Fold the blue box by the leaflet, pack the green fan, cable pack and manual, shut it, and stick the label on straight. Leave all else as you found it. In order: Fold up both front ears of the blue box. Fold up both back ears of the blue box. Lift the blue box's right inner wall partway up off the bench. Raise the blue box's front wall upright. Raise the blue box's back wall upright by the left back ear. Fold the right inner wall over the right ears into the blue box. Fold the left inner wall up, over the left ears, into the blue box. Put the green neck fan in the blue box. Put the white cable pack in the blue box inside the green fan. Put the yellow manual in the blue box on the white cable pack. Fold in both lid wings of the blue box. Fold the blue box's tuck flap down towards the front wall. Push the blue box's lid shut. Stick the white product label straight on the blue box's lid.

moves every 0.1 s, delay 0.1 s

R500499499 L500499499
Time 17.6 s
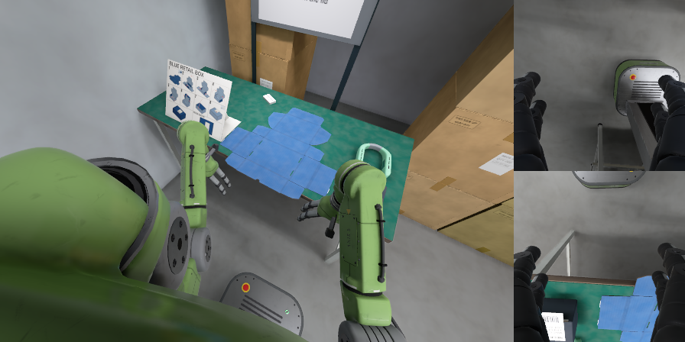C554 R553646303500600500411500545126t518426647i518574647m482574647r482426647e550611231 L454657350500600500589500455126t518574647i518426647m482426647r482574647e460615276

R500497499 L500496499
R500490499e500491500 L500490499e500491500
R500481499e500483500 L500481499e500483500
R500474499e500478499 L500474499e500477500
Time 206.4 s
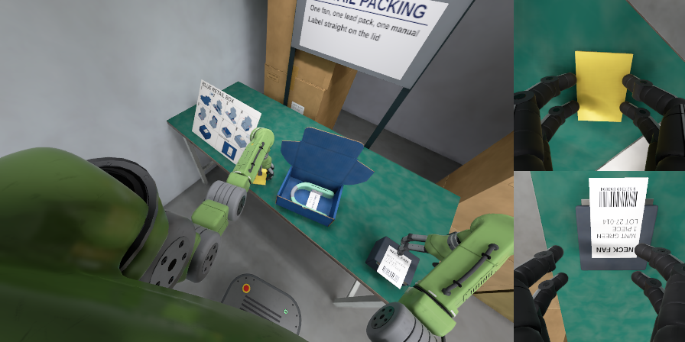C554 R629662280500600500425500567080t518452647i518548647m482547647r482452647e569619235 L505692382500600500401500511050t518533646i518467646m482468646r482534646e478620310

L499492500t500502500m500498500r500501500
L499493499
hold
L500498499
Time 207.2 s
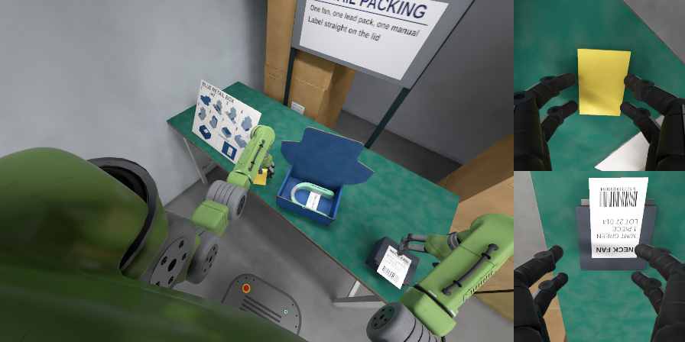C554 R629662280500600500425500567080t518452647i518548647m482547647r482452647e569619235 L505690383500600500401500512053t518535646i518466646m482466646r482534646e478619310

L498507503
L499506501
L499504499
L498502498500502500500
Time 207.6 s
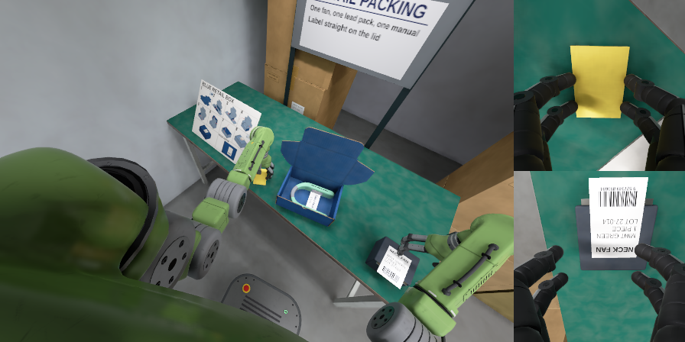C554 R629662280500600500425500567080t518452647i518548647m482547647r482452647e569619235 L505692384500600500401500515053t518535646i518466646m482466646r482534646e478619312

L496500494500508500500
L493500490500513500500
L492501488500516500500
L492500489500516500500
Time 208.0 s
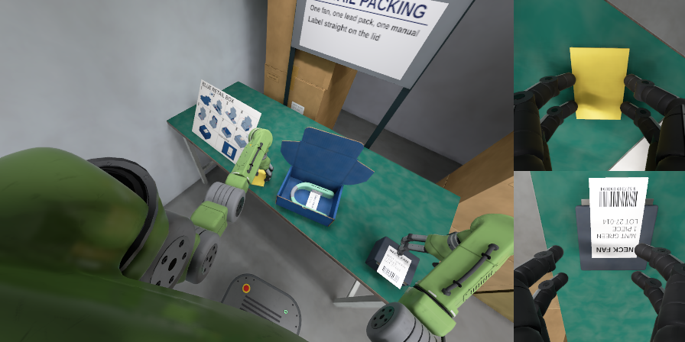C554 R629662280500600500425500567080t518452647i518548647m482547647r482452647e569619235 L503693381500600500404500528053t518535646i518466646m482466646r482534646e477621310

L492500489500517500500
L492500489500517500500
L492500489500516500500
L492500489500516500500
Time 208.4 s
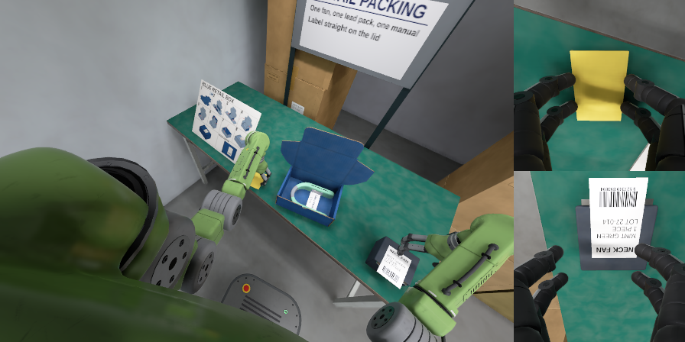C554 R629662280500600500425500567080t518452647i518548647m482547647r482452647e569619235 L500693377500600500413500550053t518535646i518465646m482466646r482535646e475624305

L492500489500516500500
L492500489500516500500i500500501
L492500489500516500500
L493500489500516500500
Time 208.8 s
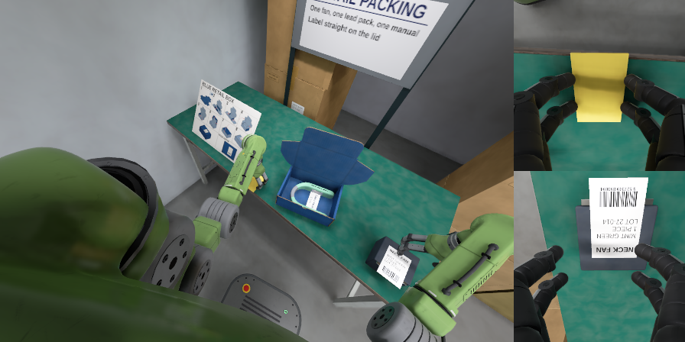C554 R629662280500600500425500567080t518452647i518548647m482547647r482452647e569619235 L497693373500600500427500568054t518535646i518465647m482466646r482535646e472626300

L493500490500516500500
L493500491500515501500
L495500494
L498500497500503500500
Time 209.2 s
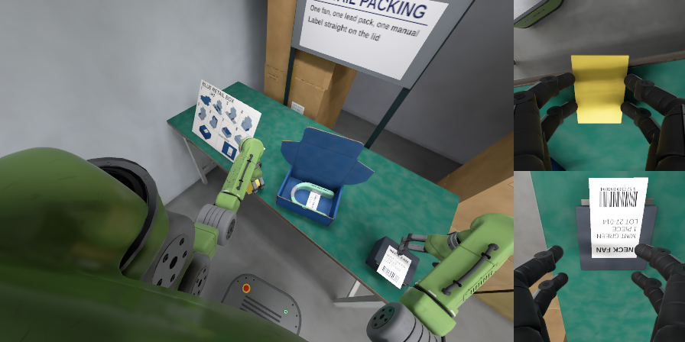C554 R629662280500600500425500567080t518452647i518548647m482547647r482452647e569619236 L494693370500600500442500581054t518535646i518465647m482466646r482535646e471628296

hold
Li500501499
Lr500499501
L498501499
L497501498
L496501497
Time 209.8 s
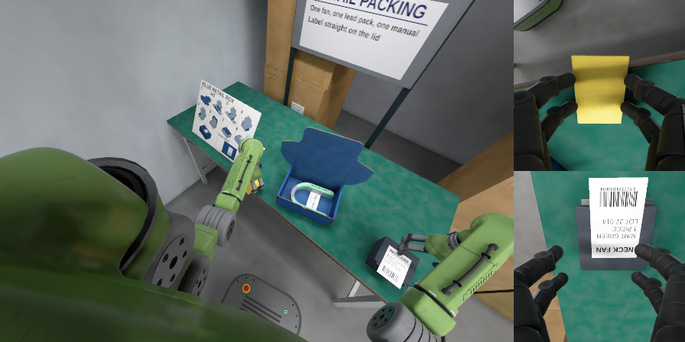C554 R629662280500600500425500567080t518452647i518548647m482547647r482452647e569619236 L494693369500600500444500583053t518535646i518465646m482466646r482534647e470628296

L495501496
L495501496t500499500
L496500496
hold
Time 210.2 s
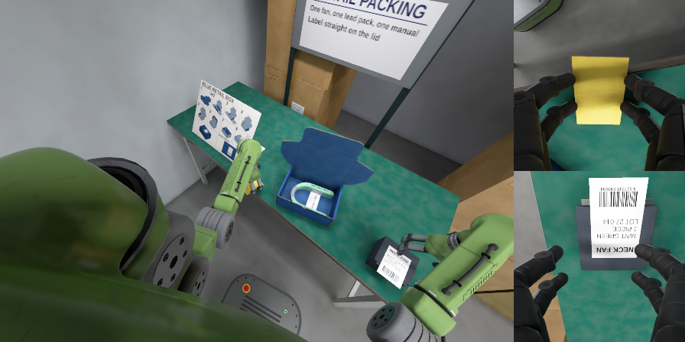C554 R629662280500600500425500567080t518452647i518548647m482547647r482452647e569619236 L493693369500600501444499583053t518535646i518465646m482465646r482534647e469629294

L498498499m500500501
L499494499
L499491499r500500499
hold
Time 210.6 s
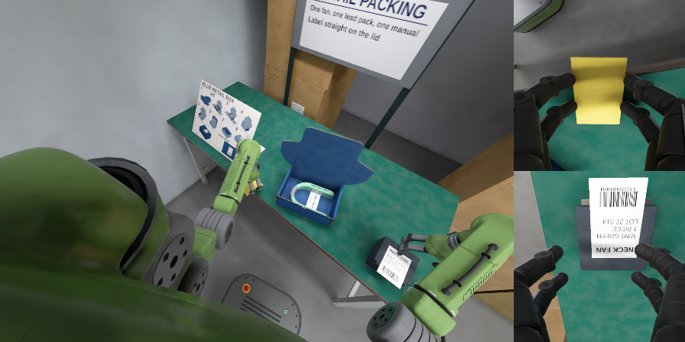C554 R629662280500600500425500567080t518452647i518548647m482547647r482452647e569619235 L492692368500600500444500583053t518534646i518466646m482465647r482534647e469629294

hold
Lm500500499
L500499500
L499497499500498499500t500496500i500504500m500505499r500496500
L498490498499494496500t500491500i500509500m500510500r500491500
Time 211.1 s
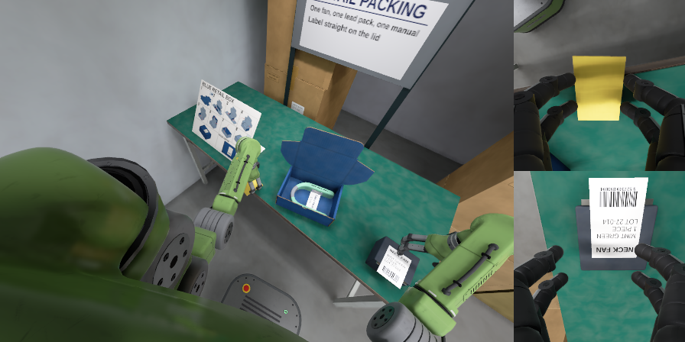C554 R629662280500600500425500567080t518452647i518548647m482547647r482452647e569619236 L492691368500600500444500583053t518534646i518466646m482466647r482534646e469628294

L495485497498489493500t500489500i500512500m500512500r500488500
L493488496498483489500t500495499i500508499m500507499r500492499
L491495495497479486500t500499500i500500501m500501500r500500501
L491499494497476484500t500498500i500503500m500502500r500498500
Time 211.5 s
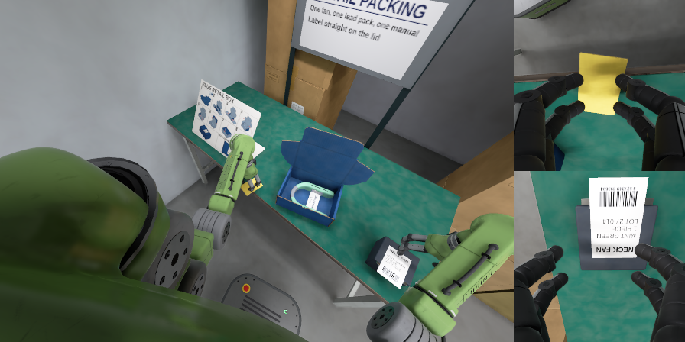C554 R629662280500600500425500567080t518452647i518548647m482547647r482452647e569619235 L491686367509600499433507574033t518524646i518475646m482476646r482524646e467627292

L490499494497476484500t500488497i500516495m500517495r500483495
L491500494497476484500t500500501i500501500m500499500r500499500
L491500494497476484500t500497499i500504499m500504499r500496499
L491501493497476484500t500504502i500494503m500494503r500507503
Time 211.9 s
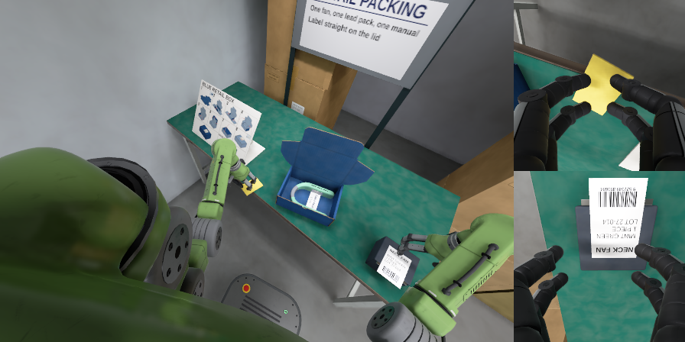C554 R629662280500600500425500567080t518452647i518548647m482547647r482452647e569619236 L488686365531595502416527547018t518518645i518484644m482484644r482515644e462628287

L491500494497476485500r500503501
L491500494497476485500i500497501
L492500493497476484500m500499500
L492500493498476484500
